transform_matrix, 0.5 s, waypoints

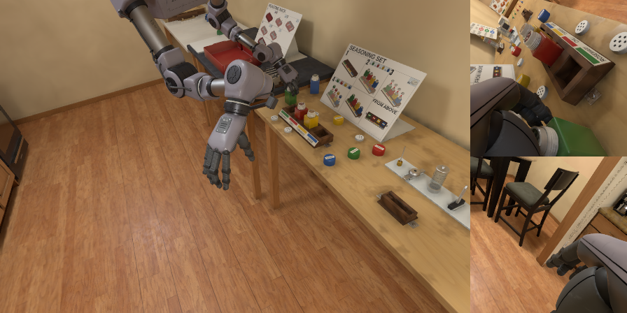R 576 -420 323, 13 -4 -99, -2 -100 3, 96, tips 15 -12 123, 26 105 124, 5 106 125, -16 106 122, -40 102 103. L 274 396 69, 14 26 -96, -88 48 0, 48, tips 15 -14 125, 23 -77 125, 5 -77 126, -11 -40 66, -27 -38 59. Base. Camera 935 -798 809, -53 55 -64, 79 60 -13
right matrix: 0.991 -0.025 0.131 0.576 -0.020 -0.999 -0.037 -0.420 0.132 0.034 -0.991 0.323; gripper: 0.096; thumb: 0.015 -0.012 0.123; index: 0.026 0.105 0.124; middle: 0.005 0.106 0.125; ring: -0.016 0.106 0.122; little: -0.040 0.102 0.103
left matrix: -0.457 -0.878 0.142 0.274 -0.839 0.479 0.260 0.396 -0.296 0.000 -0.955 0.069; gripper: 0.048; thumb: 0.015 -0.014 0.125; index: 0.023 -0.077 0.125; middle: 0.005 -0.077 0.126; ring: -0.011 -0.040 0.066; little: -0.027 -0.038 0.059
base: 0.000 0.000 0.000

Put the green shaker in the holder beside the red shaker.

right matrix: 0.991 -0.025 0.130 0.576 -0.020 -0.999 -0.036 -0.420 0.131 0.033 -0.991 0.323
left matrix: -0.457 -0.878 0.142 0.274 -0.839 0.478 0.260 0.396 -0.296 0.000 -0.955 0.064; gripper: 0.027; thumb: 0.016 -0.036 0.121; index: 0.022 -0.065 0.123; middle: 0.005 -0.065 0.123; ring: -0.011 -0.040 0.063; little: -0.027 -0.038 0.057
